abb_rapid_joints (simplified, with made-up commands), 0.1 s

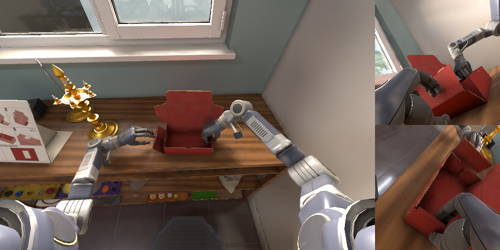R joints 38 55 -72 74 80 -78 -63, 500 -115 36, 0 -6 -100, 0 100 -6, 3, tips 14 34 123, 22 52 125, 5 52 124, -10 43 56, -22 41 52. L joints 53 34 -49 48 122 -92 -107, 498 190 59, 24 -82 -52, -15 49 -86, 41, tips 15 -19 124, 23 -76 126, 6 -76 125, -10 -40 66, -22 -39 60. Torso joints 595. Base. Head 0 50. Camera 110 1 632, 64 0 -77, 0 -100 0
T_ROB_R: MoveAbsJ [37.9,54.5,-72.5,73.9,80.5,-78.0,-63.2], v10, fine, tool0;
T_ROB_R: g_MoveTo 3.2;
T_ROB_R: Set_thumb [13.5,33.6,123.2];
T_ROB_R: Set_index [22.0,51.9,124.7];
T_ROB_R: Set_middle [5.2,51.7,124.2];
T_ROB_R: Set_ring [-9.7,42.7,56.2];
T_ROB_R: Set_little [-22.0,41.4,51.5];
T_ROB_L: MoveAbsJ [53.0,33.6,-49.2,48.1,121.5,-92.1,-106.5], v10, fine, tool0;
T_ROB_L: g_MoveTo 41.5;
T_ROB_L: Set_thumb [15.4,-19.1,124.4];
T_ROB_L: Set_index [23.2,-75.5,125.7];
T_ROB_L: Set_middle [6.1,-75.6,125.2];
T_ROB_L: Set_ring [-10.0,-39.8,66.2];
T_ROB_L: Set_little [-21.5,-38.6,59.7];
Set_torso [594.9];
Set_base [0.0,0.0,0.0];
Set_head [0.0,50.0];

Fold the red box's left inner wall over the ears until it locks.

T_ROB_R: MoveAbsJ [37.7,54.3,-72.7,73.6,80.3,-77.8,-63.5], v20, fine, tool0;
T_ROB_R: g_MoveTo 0.0;
T_ROB_R: Set_thumb [17.9,70.3,104.4];
T_ROB_R: Set_index [19.2,34.2,115.9];
T_ROB_R: Set_middle [4.7,36.2,115.1];
T_ROB_R: Set_ring [-9.8,42.8,56.2];
T_ROB_R: Set_little [-21.6,41.5,51.4];
T_ROB_L: MoveAbsJ [51.2,32.2,-49.0,51.8,121.2,-90.1,-104.6], v200, fine, tool0;
T_ROB_L: Set_thumb [15.5,-18.9,124.4];
T_ROB_L: Set_index [23.8,-75.0,125.7];
T_ROB_L: Set_middle [6.4,-76.2,125.5];
T_ROB_L: Set_ring [-10.1,-39.9,66.2];
T_ROB_L: Set_little [-20.7,-38.4,59.9];
Set_base [0.0,-0.1,0.0];
